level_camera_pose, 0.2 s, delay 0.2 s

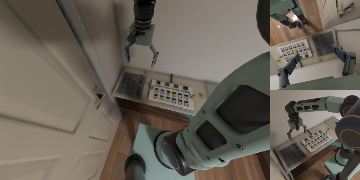R 29 340 395, 0 100 0, -96 0 28, 125. Base. Camera 702, 0 84 54, 100 0 0
R507585349500600500404500528125 B500500500

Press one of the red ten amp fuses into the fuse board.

R499593369500600500404500527058
